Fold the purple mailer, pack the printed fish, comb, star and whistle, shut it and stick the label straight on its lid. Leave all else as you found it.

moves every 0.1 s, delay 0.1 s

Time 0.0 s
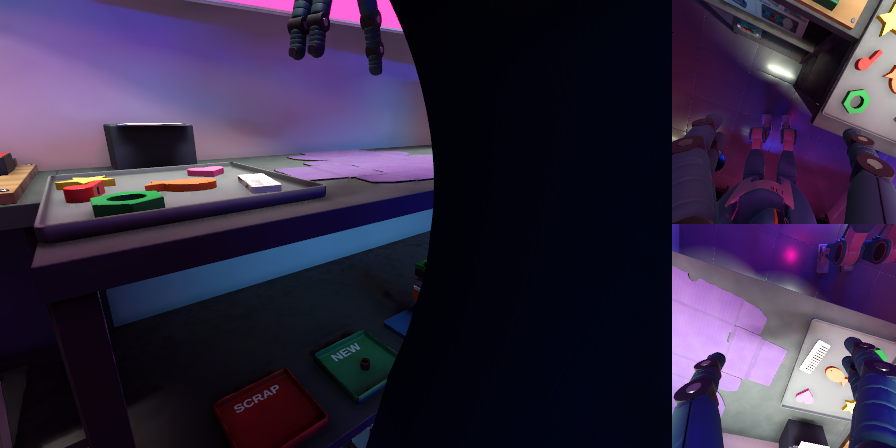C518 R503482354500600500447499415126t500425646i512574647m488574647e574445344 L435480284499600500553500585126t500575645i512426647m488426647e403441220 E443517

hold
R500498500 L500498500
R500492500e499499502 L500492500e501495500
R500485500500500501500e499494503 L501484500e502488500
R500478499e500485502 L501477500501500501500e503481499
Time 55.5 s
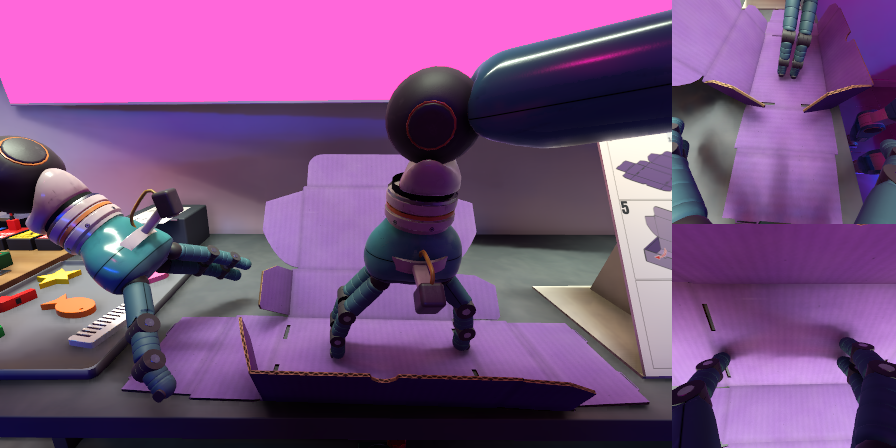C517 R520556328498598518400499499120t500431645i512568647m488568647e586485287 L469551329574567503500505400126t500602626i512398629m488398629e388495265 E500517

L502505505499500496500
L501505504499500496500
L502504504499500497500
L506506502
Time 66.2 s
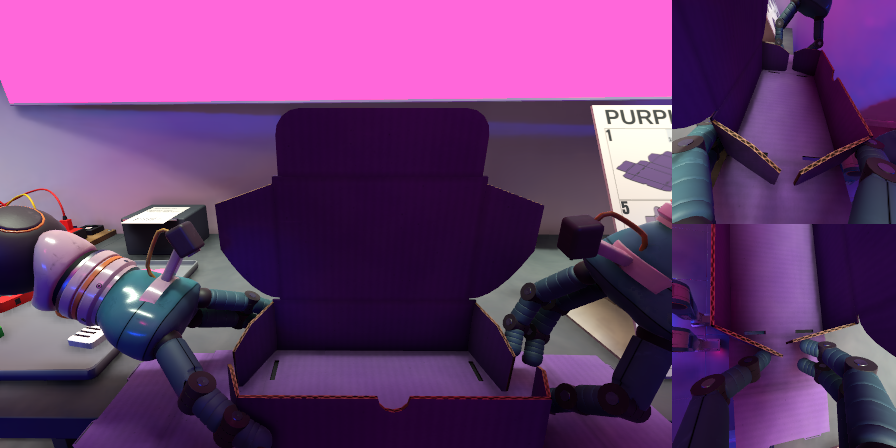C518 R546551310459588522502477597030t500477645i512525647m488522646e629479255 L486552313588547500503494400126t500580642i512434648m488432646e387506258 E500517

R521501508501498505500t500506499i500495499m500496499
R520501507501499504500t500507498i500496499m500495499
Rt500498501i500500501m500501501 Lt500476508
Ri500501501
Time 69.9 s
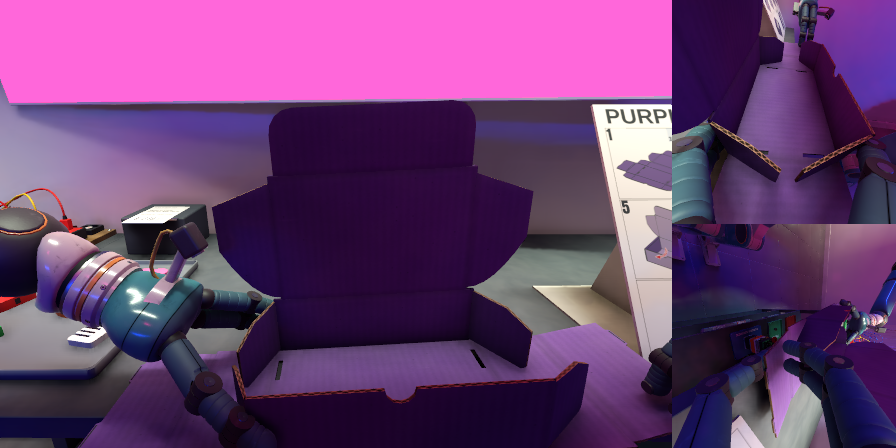C518 R569550302419559500441419500010t500480646i512507647m488506647e635503231 L487552313588547501504494400126t500583641i512431647m488432646e388506259 E500517

R497495500500500491500t500525487i500483491m500483491
R492489500500500481500t500521489
R488486500500499472500i500485493m500484492
R485487500499499467500t500520490m500485492
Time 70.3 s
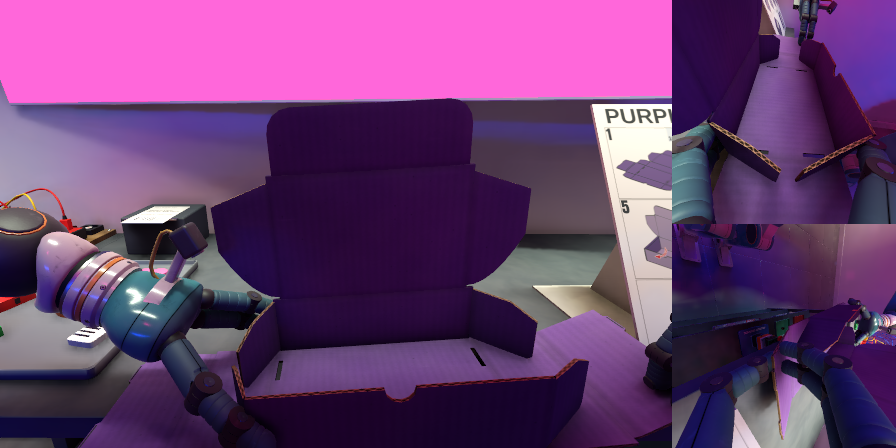C518 R568548302428569500431428500000t500487643i512502644m488503644e636498233 L487552313588547501504494400126t500583641i512431647m488432646e387506258 E500517

R483488500500500465500i500486493
R481489500500500464500
R480491501500500464500
R479493501500500466500
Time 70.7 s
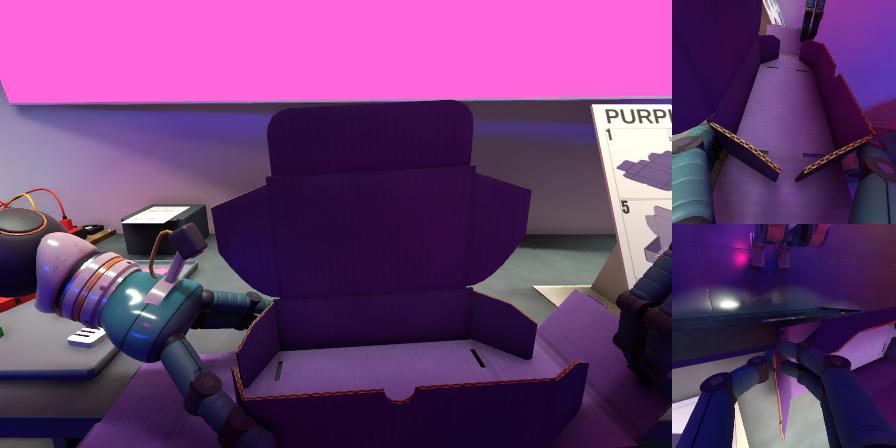C518 R562544302471596499404471499000t500487643i512502644m488502644e631488249 L487552313588547501504494400126t500583641i512431647m488432646e387506258 E500517

R477494501500500470500
R475495501500500474500e451492550
R475496500500500478500e452485543
R476496500499500481500e454484535
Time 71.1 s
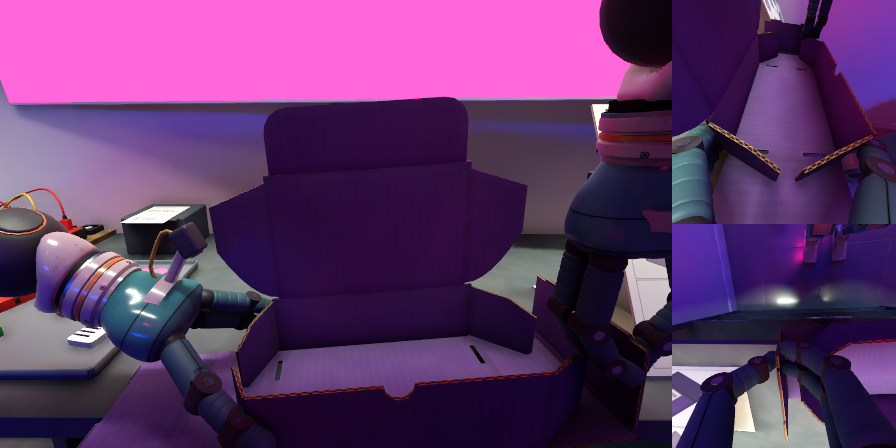C518 R554541302516599500401516500000t500488643i512502645m488502644e612487272 L487552313588547501504494400126t500584641i512430647m488432646e387506258 E500517

R474495499499500488500e460485527
R473491499499500494500t500523488i500490494m500491494e468483520
R472489499i500492494m500491494e473482516 Lt500485507i500499500m500515503
R470488500e474481514
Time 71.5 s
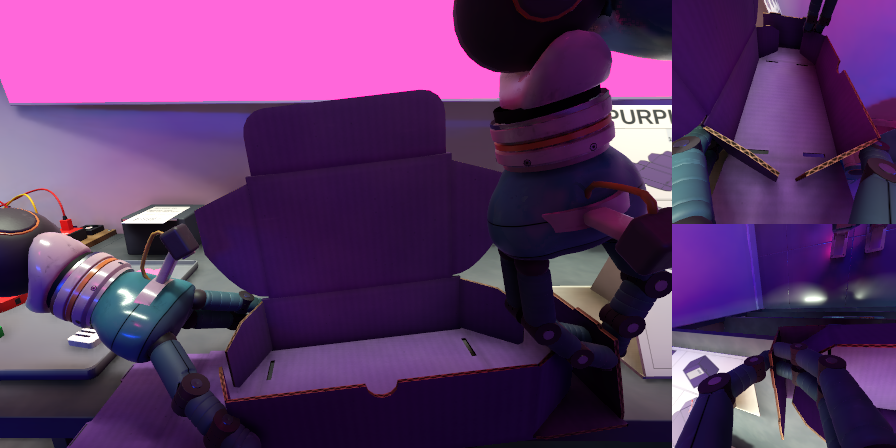C518 R547538302536593500407536501000t500482646i512495642m488496642e597479283 L485552313588547501504494400126t500586639i512428646m488431645e387506258 E500517

R470490500499499503500e477481511
R471492500499499505500e481482508
R477495500499500504500t500532485i500497497m500496498e485488506
Rt500535484i500498499
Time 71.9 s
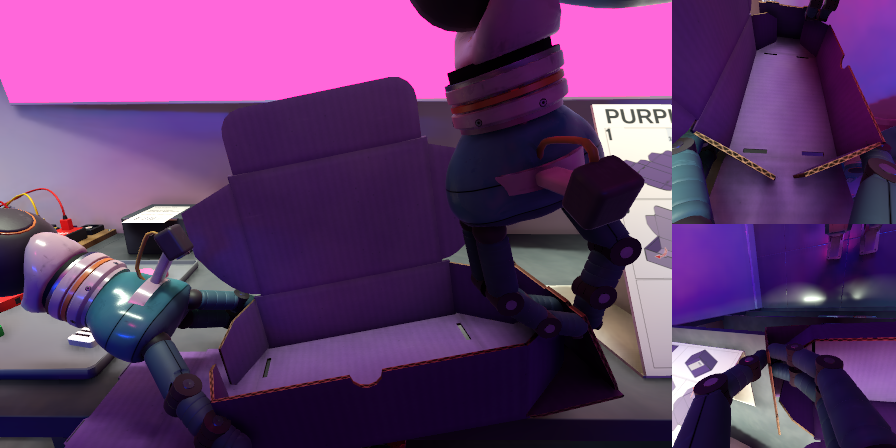C518 R540533302535594501406535500000t500475647i512491639m488492639e591470286 L484553313588547500503495400126t500586639i512420643m488429644e387506257 E500517

hold
hold
hold
R501499499499499512500t500532486
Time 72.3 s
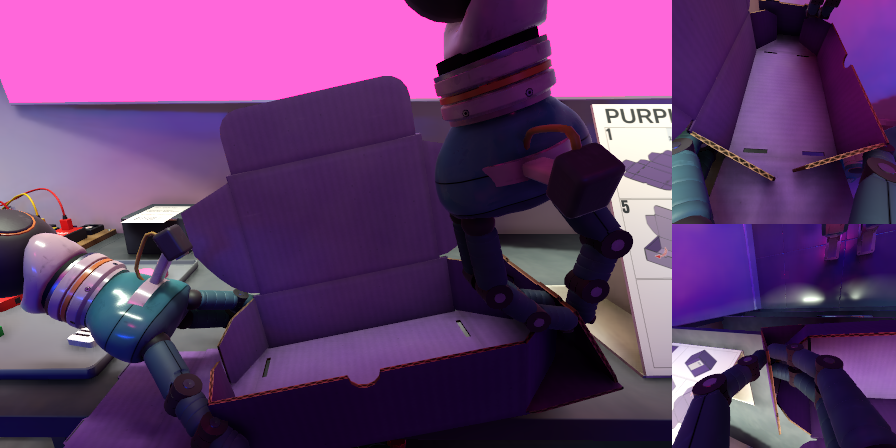C518 R538532302535594500406535501000t500474647i512491639m488492640e590469287 L484553313588547500503495400126t500587638i512419642m488429644e386506257 E500517

R516498499499499521500t500515495i500499499m500499499
R528502499499499527500t500499500i500499499m500499499
R534503499499499531500t500496501i500499499m500499499
R531488500499499532500t500495500i500500499m500500499 Lt500489505i500505502m500518504
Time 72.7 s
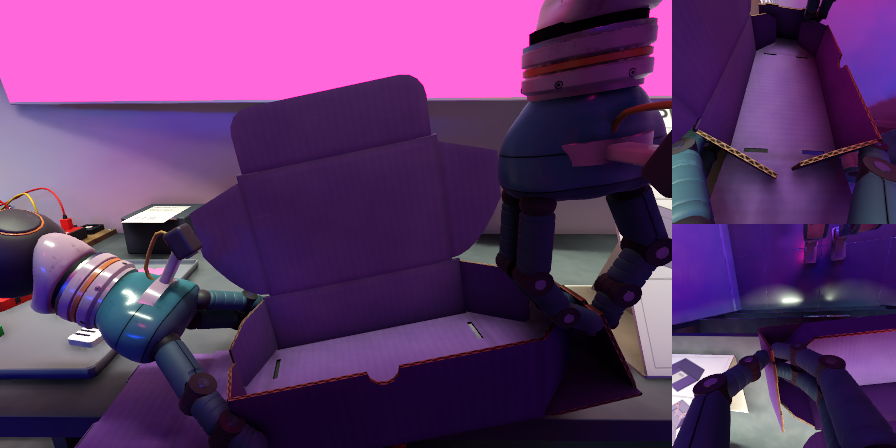C518 R545532302511599500401511500003t500475647i512494641m488495641e608469277 L487552313589546499503494400126t500583641i512422644m488430645e387506258 E500517

R527474502499500533500t500496500i500503500m500503500
R527482503499500536500t500493499i500519504m500519504
R531500503499500540500t500493499i500526505m500526505e531499444
R534518503500500540500t500498499i500526505m500525505
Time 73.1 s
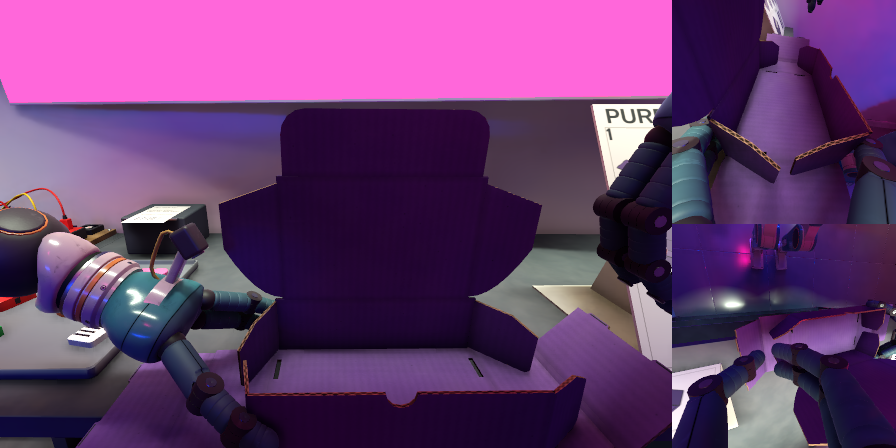C518 R557525303461592499408461500013t500469647i512498641m488499641e632468251 L487552313588547500503493400126t500580642i512427646m488430645e388506259 E500517

R534532504501501538500t500503499i500518503m500517503 Lt500493503i500501501m500519504
R525540502501501533500t500506499i500510502
R511542501501500524500i500505501m500505501
R501533499501500514500e495543499
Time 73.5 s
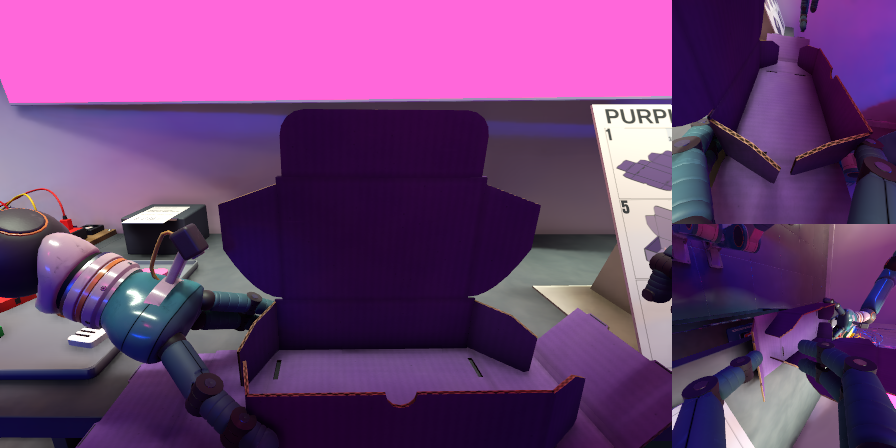C518 R569536304419558500442419501038t500469646i512524646m488524646e638478237 L487552313588547500504493400126t500580642i512427646m488431645e388506259 E500517

R498517499500500506500t500502500
Rt500501500i500501500m500501500
hold
hold
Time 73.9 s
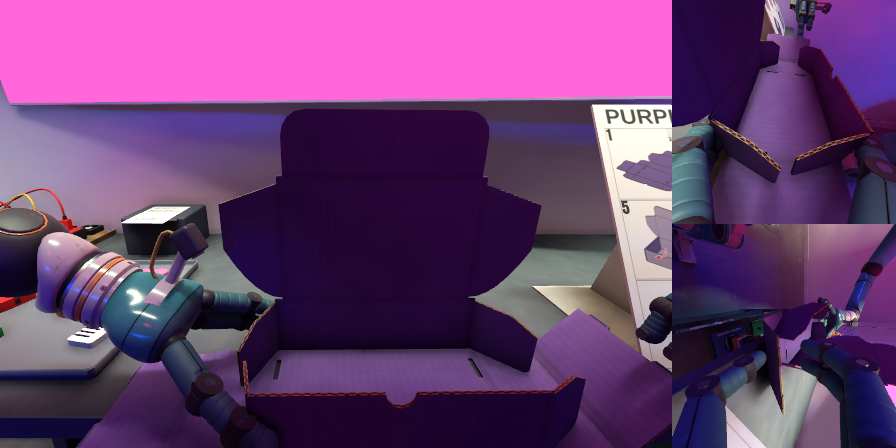C518 R569545304412547500453412500037t500472646i512526646m488526647e636490237 L487552313588547500504493400126t500581642i512428647m488431645e388506259 E500517

R500502505500499497500t500503500i500498500m500498500
R500504511500499494500t500511497i500492498m500491498
R499506514500499492500t500503499i500498499m500497499
R498507515500499491500t500512497i500491498m500491498
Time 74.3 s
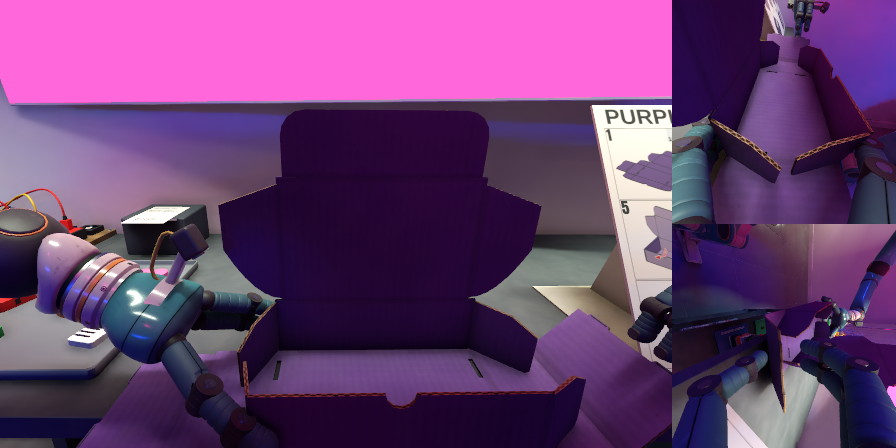C518 R569545307414550500450414500032t500475645i512524646m488524646e635490239 L487552313588547500504493400126t500581642i512428647m488431645e388506259 E500517

R495509514500499489500t500497501i500502501m500502501
R492510511500500487500t500504500i500497500m500497500
R490510506500500487500t500494502i500503501m500504501 Lt500493503m500519504
R490510502501500488500i500502501
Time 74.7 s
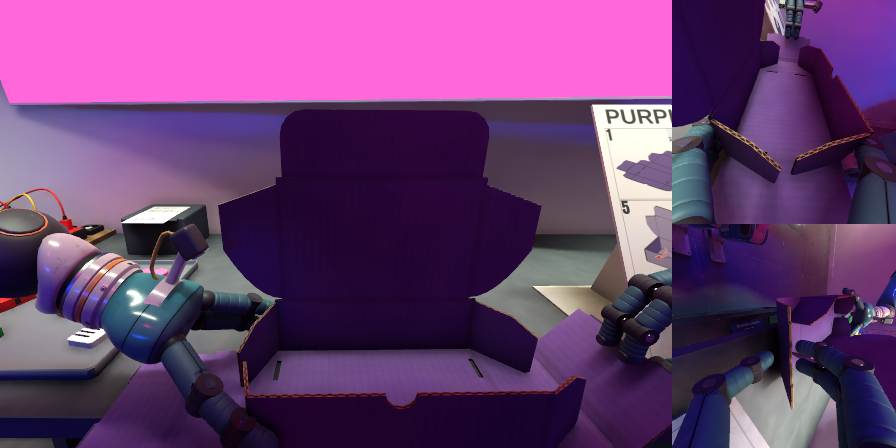C518 R568550312423564499436423499024t500480644i512521646m488520646e633489245 L487552313588547500504493400126t500581642i512428647m488431645e388506258 E500517

R491509500501500490500
R493507500500500492500
R496503500
hold
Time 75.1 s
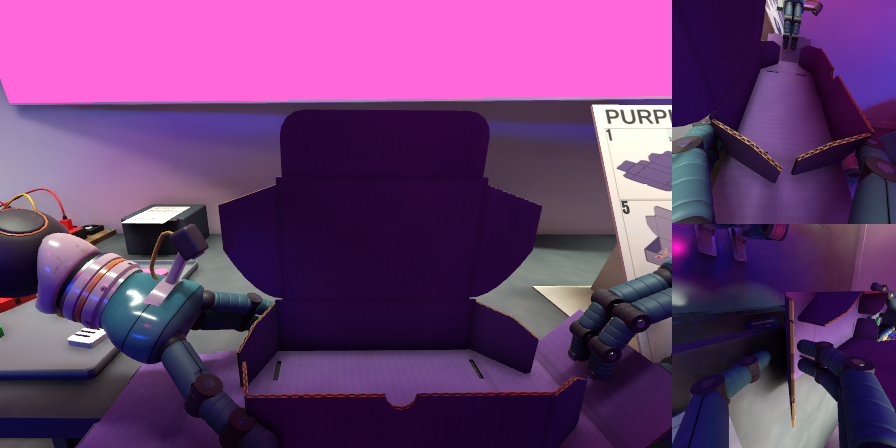C518 R564554313433575499425433499029t500477645i512522646m488523646e631487249 L487552313588547500504493400126t500582641i512428647m488432646e388506259 E500517

hold
Rt500503500i500496500m500497500
Rt500504500i500495500m500496500
Rt500504500i500495500
Rt500504500i500495500m500496500
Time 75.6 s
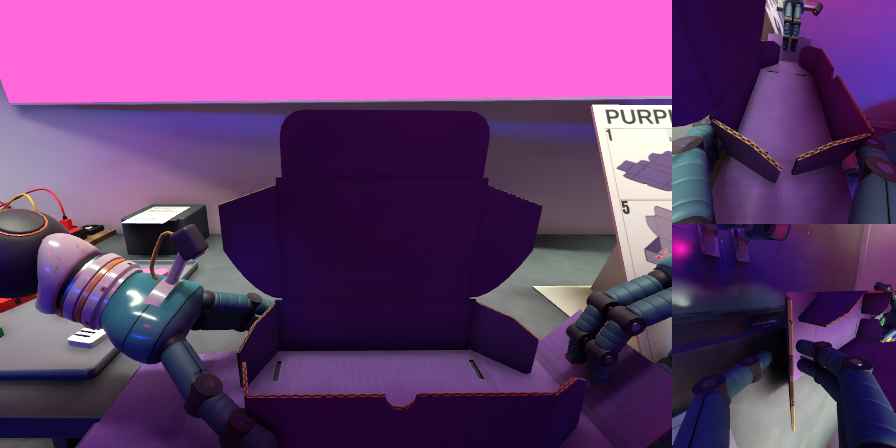C518 R564554313434575499425434499024t500479645i512520647m488521646e631487249 L487552313588547500504493400126t500582641i512428647m488432646e388506259 E500517

Rt500504500i500495500m500496500
Rt500504500i500495500m500496500
Rt500504500i500495500m500496500
Rt500504500i500495500m500496500
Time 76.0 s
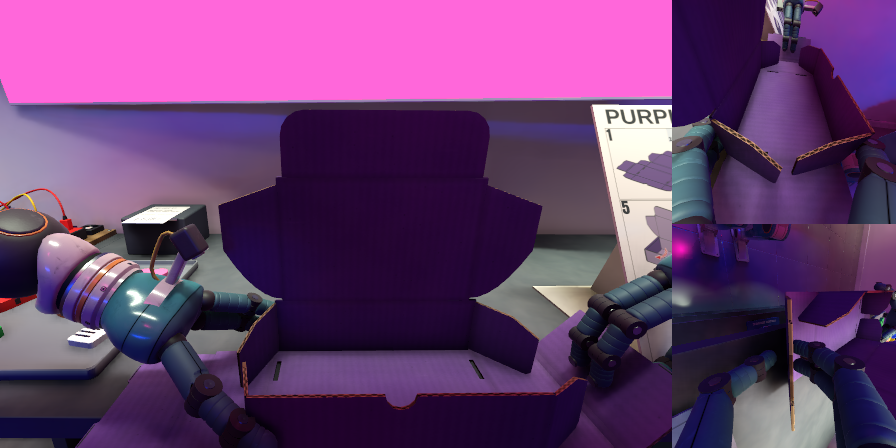C518 R564554313434575499425434499015t500484645i512514647m488517646e631487249 L487552313588547500504493400126t500582641i512428647m488432646e388506259 E500517

Rt500504500i500495500m500496500
Rt500504501i500495500m500496501
Rt500504500i500494499m500496500
Rt500505500i500499499m500495500
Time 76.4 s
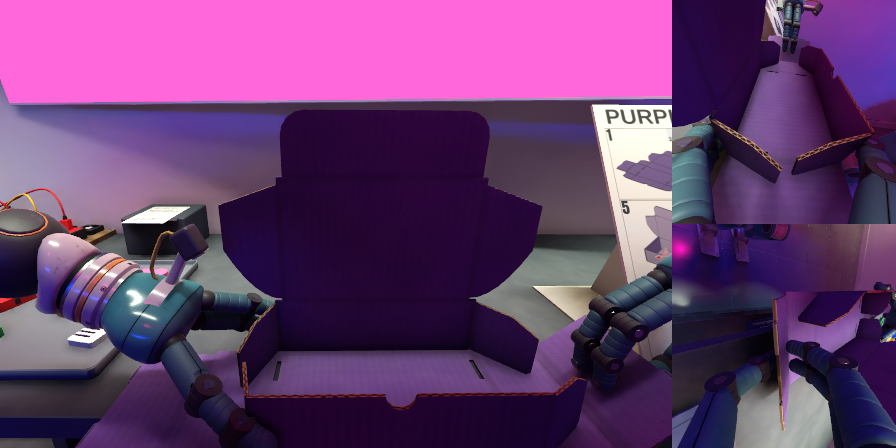C518 R564554313434575499425434499005t500488645i512509647m488512647e631487249 L487552313588547500504493400126t500582641i512428647m488432646e388506259 E500517

Rt500501500m500494500
hold
Rt500505498i500496499m500497499
R500500500500500499500t500516492i500488495m500490494
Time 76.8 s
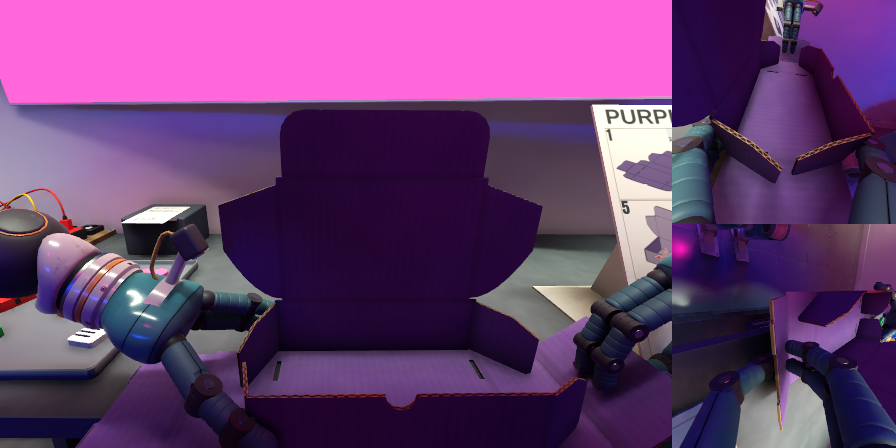C518 R564554313434575499425434499001t500490646i512509646m488508647e631487249 L487552313588547500504493400126t500582641i512428647m488432646e388506259 E500517

Rt500524487i500482492m500484491
Rt500525484i500481490m500481489
Rt500524485i500481490m500481490
R500500500500500498500i500480490
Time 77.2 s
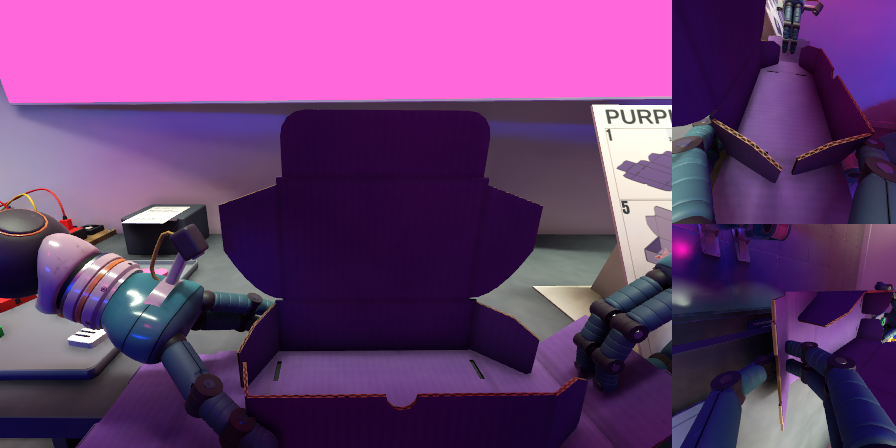C518 R564554313435576499424435499000t500493645i512507646m488507646e631487249 L487552313588547500504493400126t500582641i512428647m488432646e388506259 E500517

R496496500500500487500t500523486
R491492499500499473500e491473521
R485493499500499463500
R482496500501500458500
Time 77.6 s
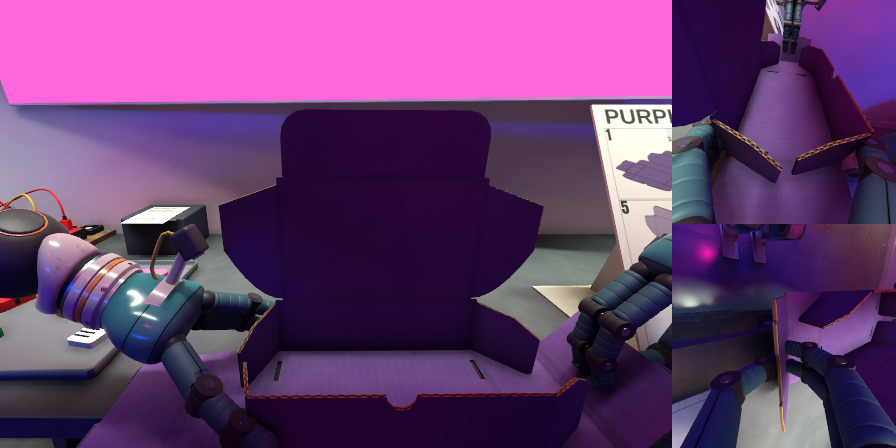C518 R562553313451587498413451498000t500493645i512507646m488507646e629481254 L487552313588547500504494400126t500582641i512428647m488432646e388506259 E500517

R481499500501500455500
R482501501501500456500
R484502501501500463500
R487501501501500472500
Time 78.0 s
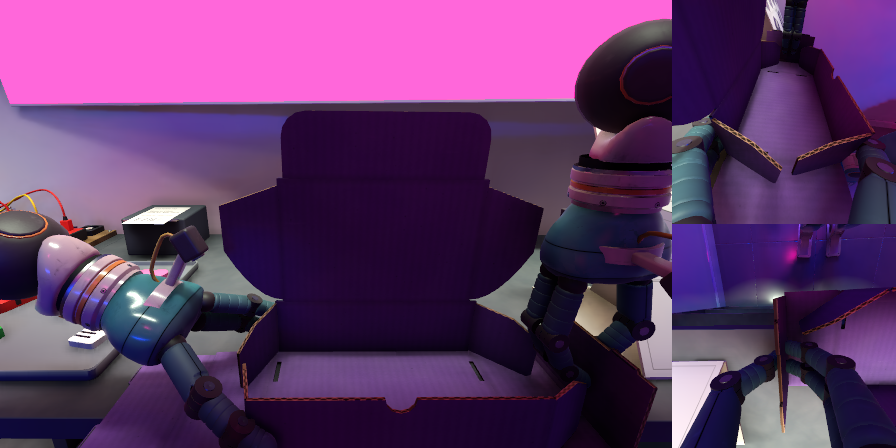C517 R556551313512599500401512498000t500493645i512507646m488507646e610476275 L487553313588547500504494400126t500582641i512428647m488432646e388506258 E500517

R489497500501500482500
R490491499500500490500
R489488499500500495500
R487487499500500497500
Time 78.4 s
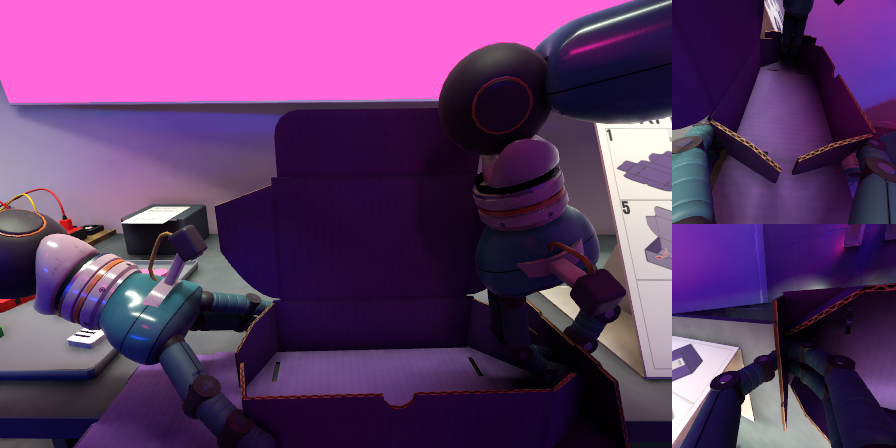C518 R552549313542591501409542498000t500493645i512506646m488507646e594477284 L487553313588547500504494400126t500582641i512428647m488432646e387506258 E500517

R484485499499500500500
R481484499499500503500i500483491m500483491e491490505
R478484499499499506500t500526485i500485492m500485492
R474485498499499508500t500528484i500485492m500485492 Lt500485507i500502500m500514502
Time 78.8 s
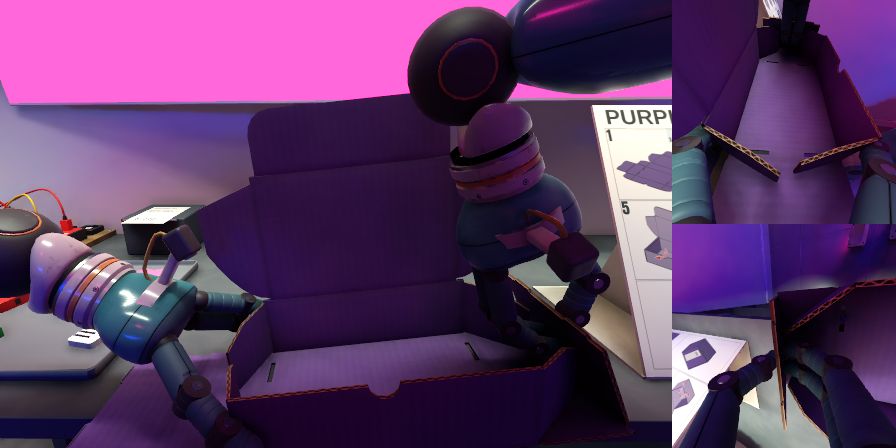C518 R549543313544590501410544500000t500489646i512503645m488504645e590473286 L485553313588547500503494400126t500585639i512426646m488432646e387506258 E500517

R472486498499499510500
R472491497499499510500t500533482
R477495497i500492495m500492495
Rt500538479
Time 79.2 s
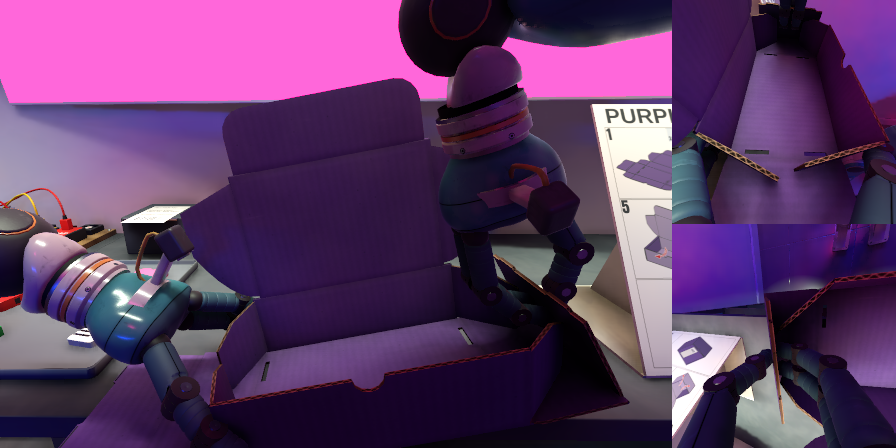C518 R543537313537593501407537500000t500480649i512496642m488497642e589471287 L484553312588547499502494400126t500587638i512423644m488431645e386506257 E500517

hold
Rt500539479
hold
R487501497499498506500t500531486i500495497m500495497
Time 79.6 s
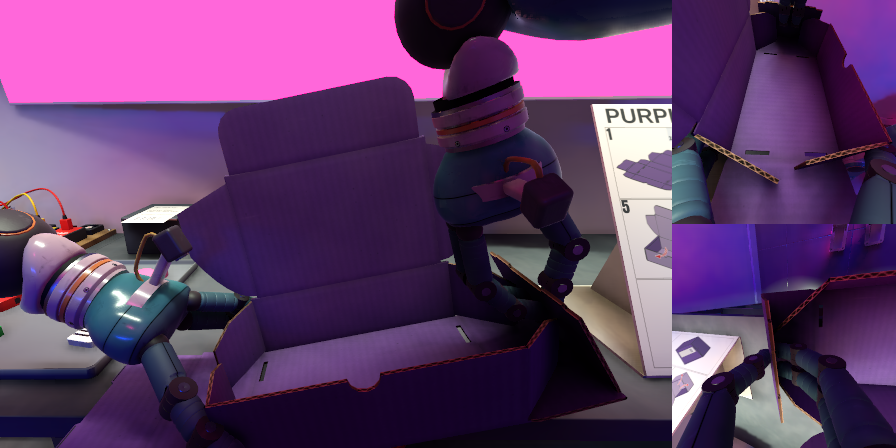C518 R542536313537593501407537500000t500479649i512495641m488496642e589471287 L484553312588547499501495400126t500588637i512423644m488432645e386506257 E500517

R497498498499498513500t500511497i500498499m500498499
R509496498499499522500t500499500i500501500m500501500
R520500498498500528500t500499500i500502500m500502500
R528503497498500530500t500500499i500504500m500504500
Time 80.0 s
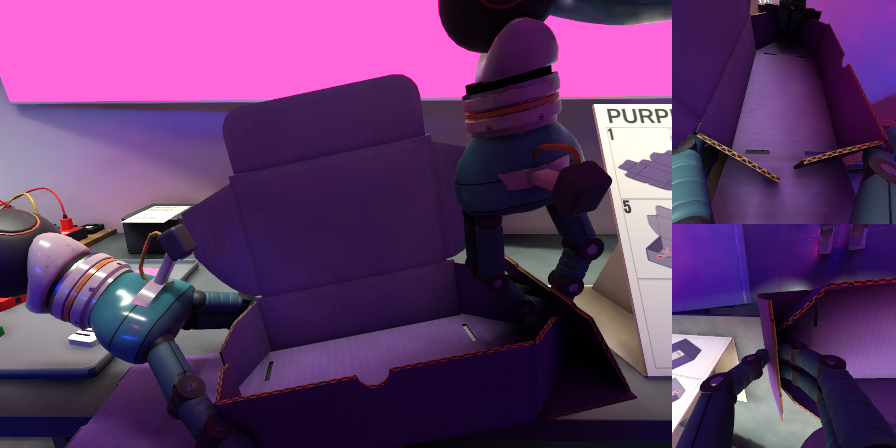C518 R544535313522597501403522499004t500475650i512496642m488496642e599470283 L486552312589546499501494400126t500585639i512424644m488432645e387506258 E500517

R524489497499500526500t500499499i500504500m500505500 Lt500488506m500516504
R516472495500500522500t500495497i500518503m500518503 Lt500492504m500518504
R517472491499500526500t500492497i500525504m500525504
R525483488498500533500t500497498i500523504m500522504e541494445
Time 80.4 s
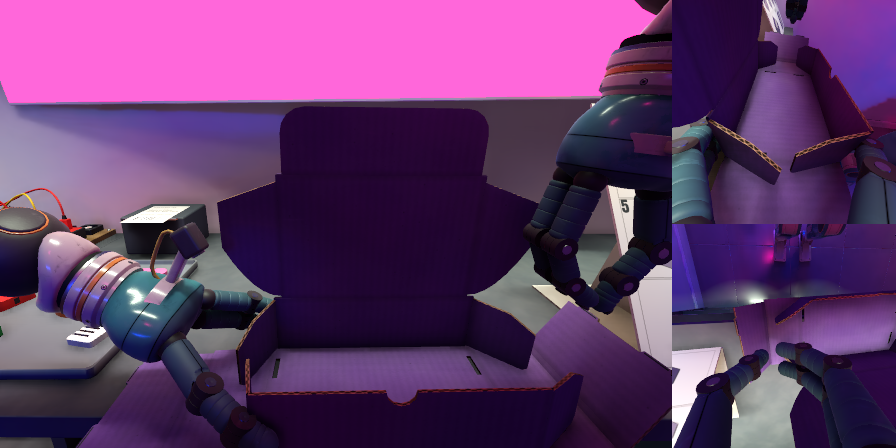C518 R552530312484599500401484498012t500473648i512502642m488503642e620470266 L487552313588547500503493400126t500581642i512428646m488431645e388506259 E500517

R532498487499500538500t500500498i500515502m500514502
R533512489499500539500t500502499m500507501 Lt500493503
R531528494499500536500t500502499
R526540499500500533500t500501500i500502501
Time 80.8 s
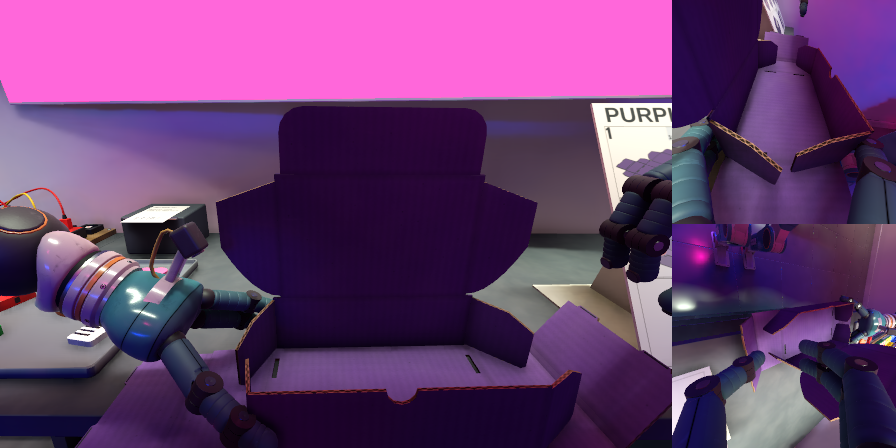C518 R563528306436577498423436499037t500471646i512525646m488525646e635471243 L487552313588547500504493400126t500581642i512428646m488431645e387506259 E500517

R514542500500501524500
R503535499500500515500
R498520499501500507500e495526499
hold
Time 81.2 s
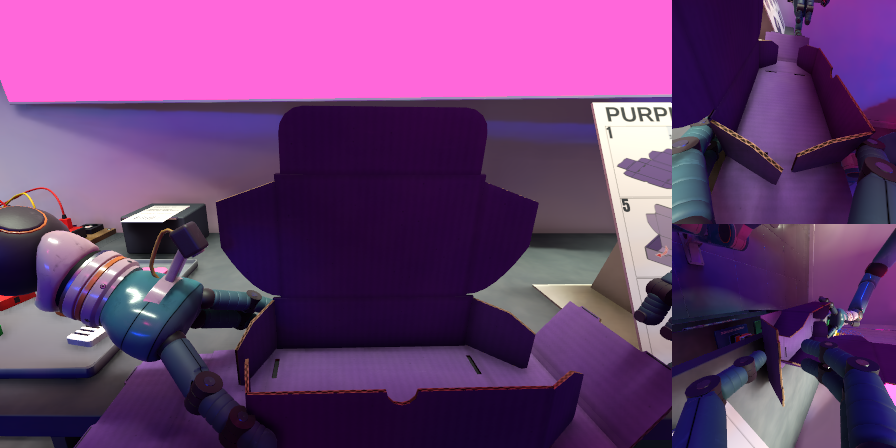C518 R570543306412548498452412499038t500472646i512527647m488526646e636488239 L487552313588547500504493400126t500582641i512428646m488432645e387506259 E500517

hold
R499501499 Lm500519503
hold
R500500500
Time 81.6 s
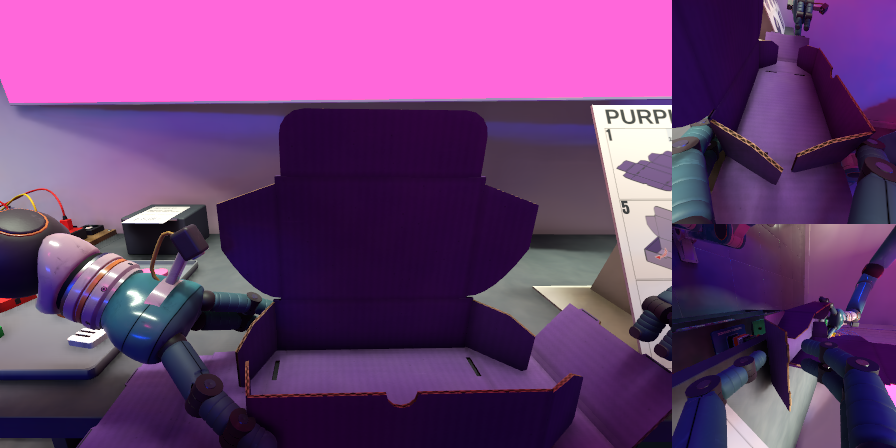C518 R569545306412547499453412499038t500472646i512527647m488526646e635491239 L487552313588547500504493400126t500582641i512428646m488432645e388506259 E500517

R500500501500500499500t500504500i500496500m500497500
R498501506500499494500t500507498i500494498m500496499
R496501511500499488500t500503500i500497500m500497500
R494502513500499485500t500507498i500494498m500495499
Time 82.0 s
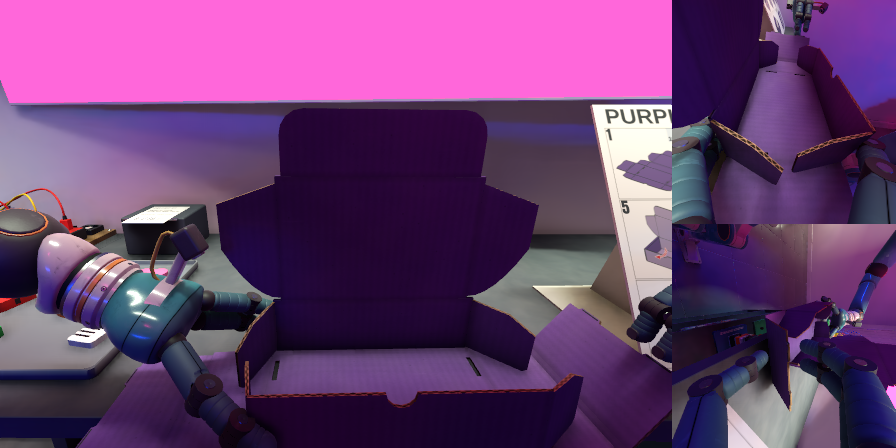C518 R569545307414550498450414499032t500475645i512524647m488524646e635490240 L487552313588547500504493400126t500583641i512428646m488432645e388506259 E500517

R494503513500499484500t500513496i500489497m500490497 Lt500493503
R493505511500500483500t500499501i500501501m500501501
R492507508501500483500
R491509504501500486500m500505502
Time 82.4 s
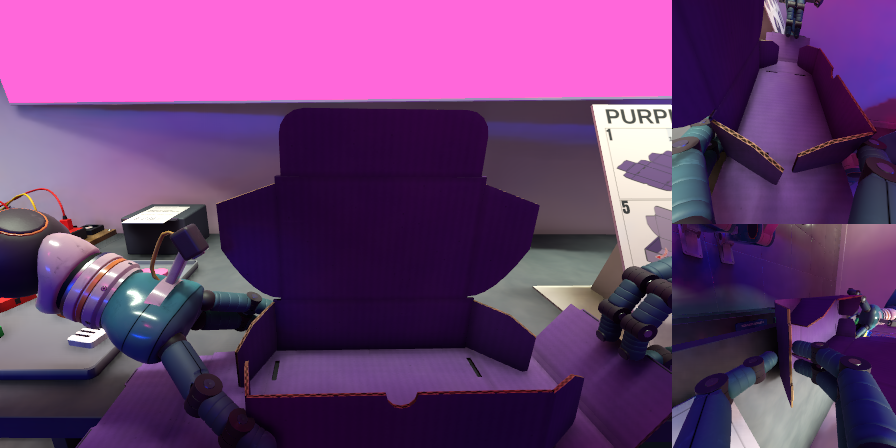C518 R567547312428569498431428498016t500484643i512517645m488518645e633486246 L487552313588547500504493400126t500583641i512428646m488432645e388506259 E500517

R490511502501500488500
R492510500500500490500i500501500
R493507500500500492500t500499500
R496504499500500495500
